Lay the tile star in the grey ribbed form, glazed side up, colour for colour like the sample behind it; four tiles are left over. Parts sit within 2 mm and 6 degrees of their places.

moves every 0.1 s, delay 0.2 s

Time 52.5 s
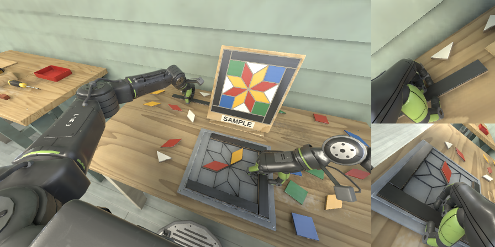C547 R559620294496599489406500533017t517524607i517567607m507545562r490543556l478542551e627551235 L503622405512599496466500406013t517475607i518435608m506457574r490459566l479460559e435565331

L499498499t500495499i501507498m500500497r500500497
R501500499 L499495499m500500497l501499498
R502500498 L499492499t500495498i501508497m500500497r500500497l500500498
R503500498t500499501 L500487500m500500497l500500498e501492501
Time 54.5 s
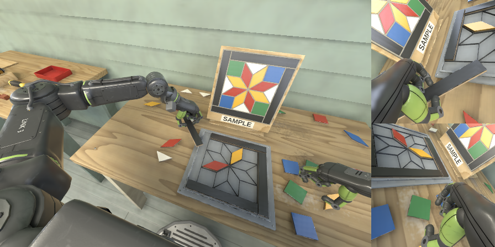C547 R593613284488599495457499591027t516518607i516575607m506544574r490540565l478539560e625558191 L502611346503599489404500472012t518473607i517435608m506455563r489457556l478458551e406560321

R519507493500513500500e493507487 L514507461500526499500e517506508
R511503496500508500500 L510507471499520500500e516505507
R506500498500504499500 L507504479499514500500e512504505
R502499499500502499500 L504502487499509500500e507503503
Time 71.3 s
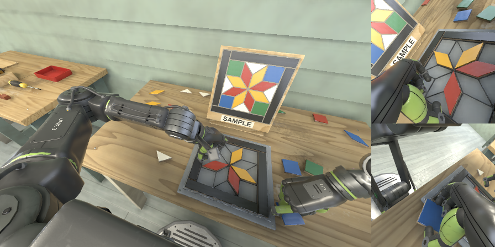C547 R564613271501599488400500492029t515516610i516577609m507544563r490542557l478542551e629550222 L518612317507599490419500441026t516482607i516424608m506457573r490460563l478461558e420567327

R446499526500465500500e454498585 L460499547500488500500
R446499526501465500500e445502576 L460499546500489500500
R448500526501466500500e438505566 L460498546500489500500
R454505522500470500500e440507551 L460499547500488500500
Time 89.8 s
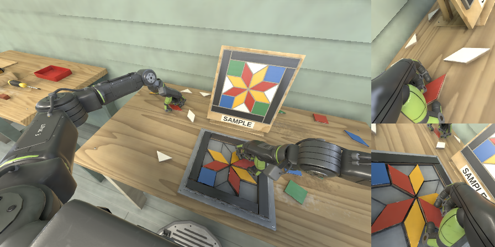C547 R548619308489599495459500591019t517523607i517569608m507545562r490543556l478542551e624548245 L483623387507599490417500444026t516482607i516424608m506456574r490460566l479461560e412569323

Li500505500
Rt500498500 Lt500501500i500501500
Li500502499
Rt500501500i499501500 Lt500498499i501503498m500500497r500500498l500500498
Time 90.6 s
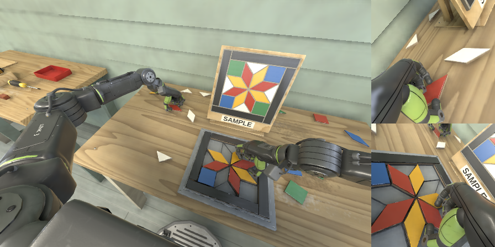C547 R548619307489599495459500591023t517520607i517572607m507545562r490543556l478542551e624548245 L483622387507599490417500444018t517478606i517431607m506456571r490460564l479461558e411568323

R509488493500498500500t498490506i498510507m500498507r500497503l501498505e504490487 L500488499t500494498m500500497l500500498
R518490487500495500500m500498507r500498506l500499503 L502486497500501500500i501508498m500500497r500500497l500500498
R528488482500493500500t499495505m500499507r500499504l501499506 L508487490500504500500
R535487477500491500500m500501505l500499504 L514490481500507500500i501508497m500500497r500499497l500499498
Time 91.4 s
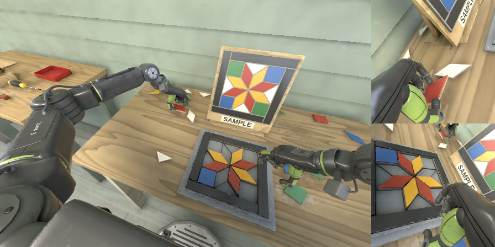C547 R567612296490599493445500583037t515511613i514583614m507544573r490540562l478539558e629547222 L490614377506599489410500456018t517477607i517431609m507456565r490459558l479460553e411566323

R524510484500492499500r500500502 L538499452500519500500m500499499r500499499l500499499
R518506488500494499500r500500502 L537499452500519500500
R511502492 L536499451500519500500
R506500495500498500500 L536500451500519500500r499498499
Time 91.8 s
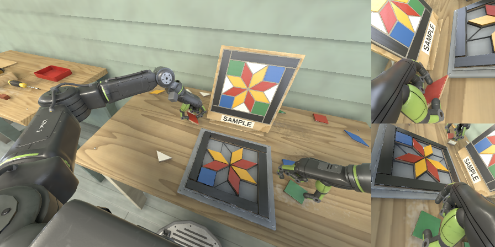C547 R580616287490599492434500575037t515511613i514583614m507544574r490540565l478539559e629553206 L506613357502599488402500483018t517477607i517431609m507456563r490458557l478459551e415565325

R502499498 L536500451499519500500
L535501453499519500500e531502508
L531504458500517500500e532501507
L526506465500513499500
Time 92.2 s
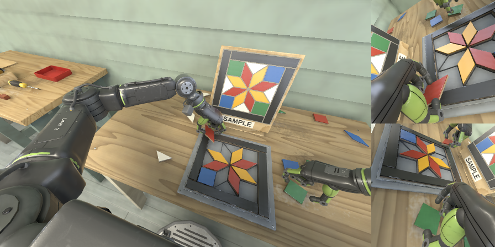C547 R583616286490599492432499573037t515511613i514583614m507544574r490540566l478539559e628554203 L523613336498599488401500512018t517477607i517431609m507455563r490457556l478458551e426568329

L519505473500510499500
L513503481500508500500
L508501488500505500500
L504500493
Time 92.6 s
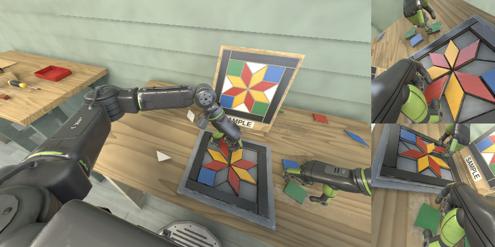C547 R582616286491599492432500573037t515511613i514583614m507544574r490540566l478539559e628554203 L533615322496599489405500531018t517477607i517431609m507455563r490457556l478458551e438569331

hold
hold
hold
hold
hold
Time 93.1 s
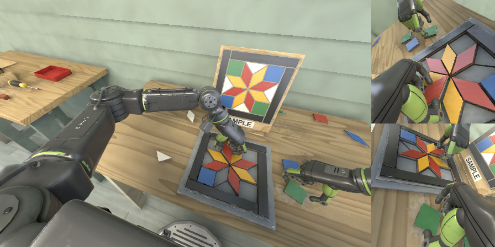C547 R582616286491599492432500573037t515511613i514583614m507544574r490540566l478539559e628554203 L535616320496599489406500533018t517477607i517431609m507455563r490457556l478458551e441570331

R498499500 L498499500
hold
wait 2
R499504498 L499499500500499500500
R499508498500499499500 L499501500500498500500
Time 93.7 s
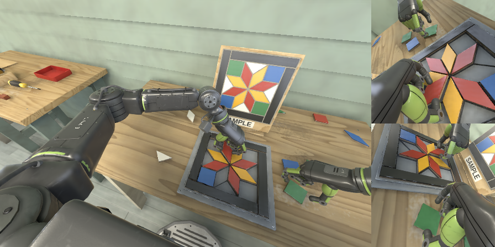C547 R582616286491599492432500573037t515511613i514583614m507544574r490540566l478539559e628554203 L535616320496599489406500533018t517477607i517431609m507455563r490457556l478458551e441570331

R499510499 L498504500500498500500
R499510499 L498505500
R499508499 L499504500
R499505500 L499503499
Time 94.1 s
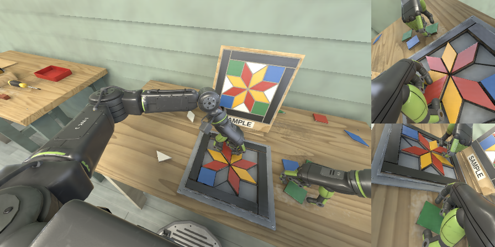C547 R582620285491599492431500573037t515511613i514583614m507544574r490540566l478539559e628554204 L535617320496599488405500531018t517477607i517431609m507455563r490457556l478458551e440570331

R499504500 L499502499
hold
hold
R499501499500500501500t500505494i501495493 L499500500500500500500t500497499i501504498
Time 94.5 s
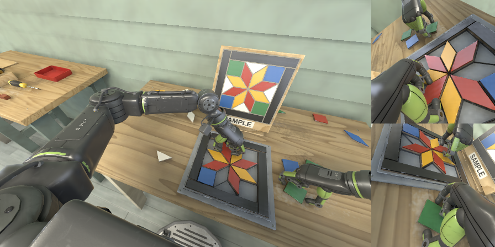C547 R583621286492599492431501573037t516511613i515583614m507544574r490540566l478539559e629555205 L535618321496599488405500531018t517477607i517431608m507455563r490457556l478458551e441571331

R499499499 L499498500t499500500i500500501
R498499499i501495495 Lt500502500i500498500
R498499499t500500499i500500501 Lt499504500i499496500
R498500499t500503500i500497500m500500499r500500499 Lt500503500
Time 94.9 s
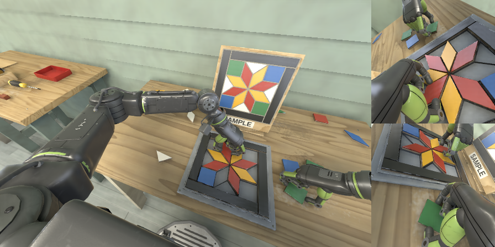C547 R583621285491599491431500573031t516516608i516579608m507544574r490540566l478539559e628555205 L535618320496599488405500531019t517477607i517431609m507455563r490457556l478458551e440571331

Rm500500498r500501498l501501498 Lt500501500i499497500m500501504r500501502l500501501
Rt501504500i501496499m500500497 Lm500502507r500502506l501502505
Rr500501498 Li500500499m500501509r500502504l500501504
Rl500500499 Lt500499499r501503504l501502504
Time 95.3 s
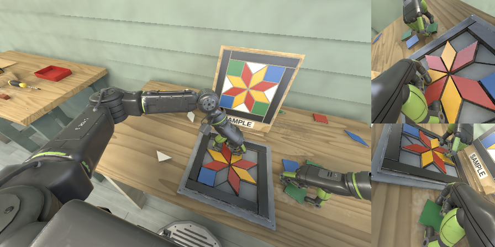C547 R582622285491599492432500573030t515516607i516578608m507544572r490540564l479539558e628555204 L535618320496599488405500531023t516480607i516427608m507456565r490457557l478459551e440571331

R499499499i500497499 L499498499m500499505r501502504l501501504
R499496499m500500499r500500499l500500499 L499493499l501501504
R499492499t501505499i501495498 L498488501500499500500t500502500i500497500r500500502
R499488500 L491489509500493500500r499500502
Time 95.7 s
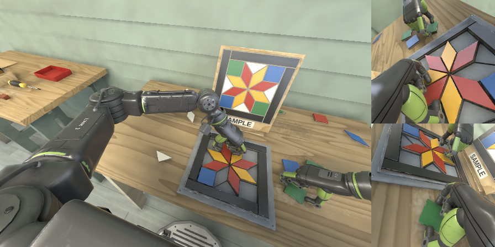C547 R582621285491599491431500573029t516517607i516578608m507544571r490541563l479540557e628555204 L535618320496599488405500531022t517479606i517427607m507456573r491461563l479461557e440571331

R497486500 L483492519500486500500l500500501
R489488500500497500500t500507498i501493498m500500499r500500499l500500499e502494505 L474493531500478499500e469490497
R479491500500493500500m500500498r500500498e502492512 L468492539500472499500r500499501
R468490500500489500500t500508498i501492498l500501498e502489521 L463494545500467500500
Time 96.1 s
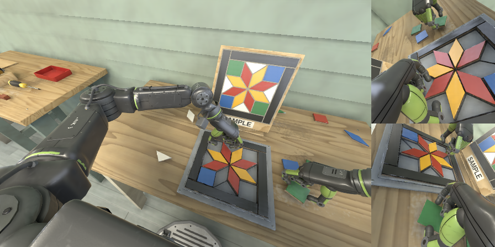C547 R581617285491599492431500572029t516517607i516577608m507544570r490541562l479540556e628554204 L530614326498599488401500516026t516481606i517425607m507456574r490461565l479461559e435568331

R460489500500486500500t500509497i501491497m500500497r500501498e502489529 L461498548500465500500
R455493500500484500500r500501498l500501498e501489537 L461500548500465500500
R452500500500483500500t500510497i501490496m500500497r499501498l500500498e498489546 L460499549501464500500
R456505500500484500500i501488496m500501498r499501498l500500498 L461499549501464500500
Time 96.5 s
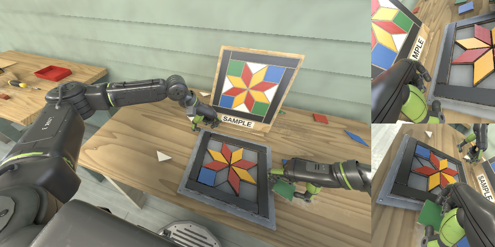C547 R568613285493599490419500559028t517517607i516578608m507544567r490541560l478541554e629550212 L515612346504599488406500467026t517481606i517424607m507456574r490460566l479461560e419564327

R463506499500487500500t499510497 L461499549500464500500
R471504499501490501500t499511497i502487496 L461498548500464500500
R479502499501493501500t499512497i502486496r500500499 L461498548501464501500
R488500499500495500500i502486495 L462499548501464501500
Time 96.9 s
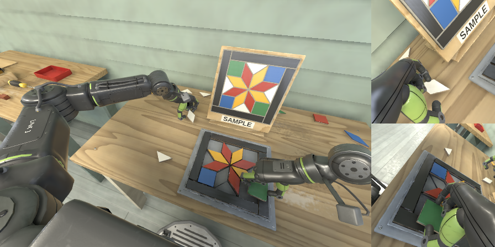C547 R550616285496599488408501540029t517518607i516578608m507545565r490542558l478541552e628547231 L498613368510599492436500423026t517481606i517424607m507456574r490460566l479461560e409563322

R494499499t500513496i502485495m500500499 L462499548501464500500
R497499499 L462499548500464500500e509498505
Rt500514496r500501499l500501499 L463499548500464500500e516496509
Re500498500 L463498548501463501500
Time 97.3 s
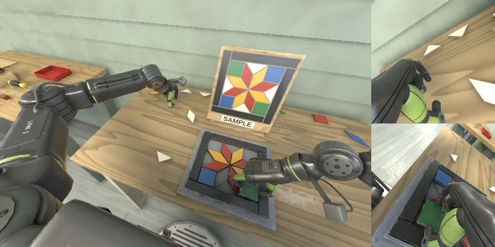C547 R545616285496599488406500534029t516518608i516578608m507545564r490542557l478541552e626546238 L480613390513599498485500401026t517481606i517424607m507456574r490460566l479461560e408563321

L464500547501464501500
L468505542500469501500
L473512534500474501500
L481511526501480500500
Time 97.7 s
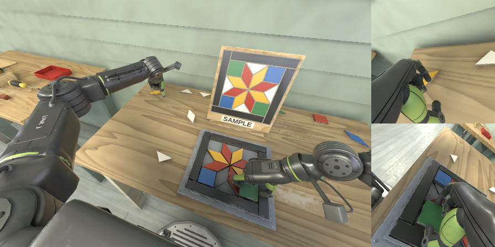C547 R545616285496599488406500534029t516518608i516578608m507545564r490543557l478542551e626546239 L464613411512599505538500408026t517481606i517424607m507456574r490460566l479461560e417561326

R500499499 L487507518501485500500
L492503510500491501500
L496500505500495501500
hold
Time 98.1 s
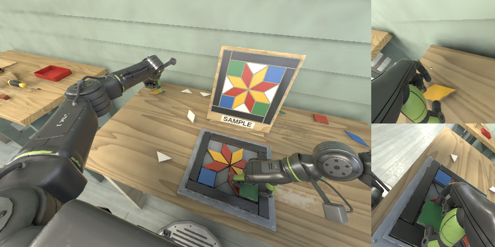C547 R545616285496599488406500534029t516518608i516578608m507545564r490543557l478542551e626546238 L455618422510599508562500422026t517481606i517424607m507456574r490460566l479461560e430564330

L500499499
hold
hold
L500499499
L500500499
